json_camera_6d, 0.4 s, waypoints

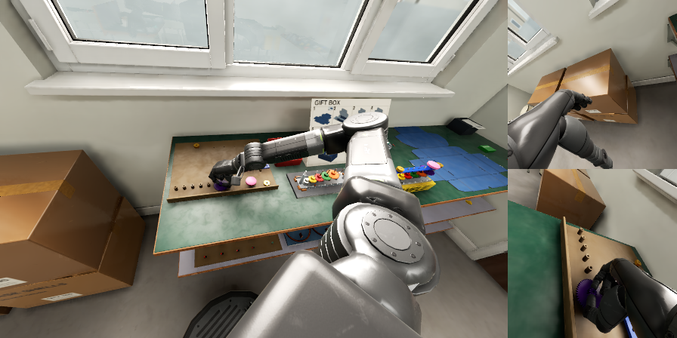R -132 64 682, -18 68 71, -92 -37 12, 2, tips 18 34 106, 19 58 108, 6 43 72, -10 40 64, -21 40 58. L -477 168 205, -10 68 73, 71 56 -43, 96, tips 15 12 123, 21 -106 124, 4 -106 125, -13 -107 122, -28 -104 102. Base. Head -46 41. Camera 560, 10 -68 -73
{"right": {"position": [-0.132, 0.064, 0.682], "rotation": [-0.341, 0.638, -0.690, -0.923, -0.365, 0.119], "gripper": 0.002, "thumb": [0.018, 0.034, 0.106], "index": [0.019, 0.058, 0.108], "middle": [0.006, 0.043, 0.072], "ring": [-0.010, 0.040, 0.064], "little": [-0.021, 0.040, 0.058]}, "left": {"position": [-0.477, 0.168, 0.205], "rotation": [0.698, -0.473, 0.537, 0.709, 0.563, -0.425], "gripper": 0.096, "thumb": [0.015, 0.012, 0.123], "index": [0.021, -0.106, 0.124], "middle": [0.004, -0.106, 0.125], "ring": [-0.013, -0.107, 0.122], "little": [-0.028, -0.104, 0.102]}, "base": [0.000, 0.000, 0.000], "head": [-0.798, 0.721]}

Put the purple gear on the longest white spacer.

{"right": {"position": [-0.129, 0.054, 0.672], "rotation": [-0.348, 0.630, -0.694, -0.921, -0.369, 0.126], "gripper": 0.000, "thumb": [0.019, 0.041, 0.103], "index": [0.020, 0.051, 0.104], "middle": [0.006, 0.043, 0.067], "ring": [-0.010, 0.040, 0.060], "little": [-0.021, 0.040, 0.055]}, "left": {"position": [-0.477, 0.168, 0.205], "rotation": [0.698, -0.473, 0.537, 0.708, 0.564, -0.424], "gripper": 0.096, "thumb": [0.015, 0.012, 0.123], "index": [0.021, -0.106, 0.124], "middle": [0.004, -0.106, 0.125], "ring": [-0.013, -0.107, 0.122], "little": [-0.028, -0.104, 0.102]}, "base": [0.000, 0.000, 0.001], "head": [-0.797, 0.721]}
